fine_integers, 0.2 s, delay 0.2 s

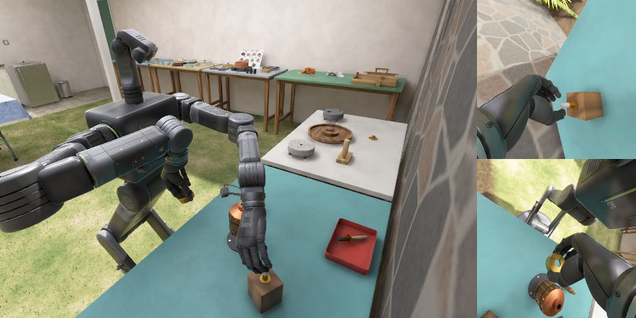R 296 -161 233, 36 8 -93, -90 29 -33, 38, tips 15 21 124, 21 72 125, 4 74 125, -12 68 122, -27 71 109. L 562 -213 144, 46 -2 -89, 5 100 0, 27, tips 15 -26 125, 21 -68 126, 4 -68 126, -12 -69 122, -28 -70 109. Base. Camera 709 -621 688, -39 78 -49, 90 43 -2
29637,-16057,23252,-16783,22232,-2265,3756,1468,2082,12412,2084,7241,12513,389,7435,12490,-1244,6839,12193,-2716,7094,10921,56200,-21298,14405,630,26608,-86,2651,1534,-2609,12469,2145,-6752,12556,365,-6767,12566,-1243,-6863,12179,-2788,-6985,10911,0,0,0

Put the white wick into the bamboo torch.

29622,-16080,23262,-16784,22230,-2267,2215,1736,4754,11686,1987,5505,12042,473,6388,12135,-1243,6829,12193,-2706,7092,10923,56904,-21332,10581,621,26603,-85,2671,1546,-2585,12472,2142,-6757,12554,367,-6773,12563,-1240,-6868,12175,-2783,-7002,10913,-5,-12,1
